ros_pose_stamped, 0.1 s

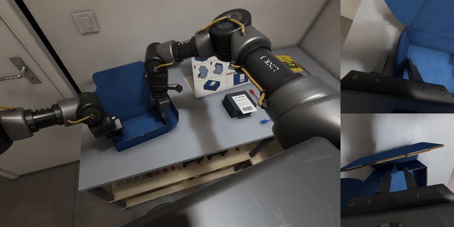R 555 -158 80, -3 0 -100, -100 -4 3, 35. L 565 82 39, 45 1 -89, 5 -100 1, 50. Base. Camera 115 -27 669, 56 -23 -80, -37 -93 0
right_pose: {position: {x: 0.5554, y: -0.1582, z: 0.0805}, orientation: {x: 0.722, y: -0.691, z: -0.012, w: 0.011}}
right_gripper: {position: 0.0347}
left_pose: {position: {x: 0.5654, y: 0.0825, z: 0.0394}, orientation: {x: -0.972, y: -0.023, z: -0.233, w: 0.002}}
left_gripper: {position: 0.0501}
base: {forward: 0.0000, left: 0.0000, turn_left: 0.000}

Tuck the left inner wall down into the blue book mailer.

right_pose: {position: {x: 0.5562, y: -0.1591, z: 0.0689}, orientation: {x: 0.723, y: -0.691, z: -0.013, w: 0.013}}
right_gripper: {position: 0.0368}
left_pose: {position: {x: 0.5670, y: 0.0829, z: 0.0373}, orientation: {x: -0.973, y: -0.023, z: -0.231, w: 0.003}}
left_gripper: {position: 0.0499}
base: {forward: 0.0000, left: 0.0000, turn_left: -0.001}
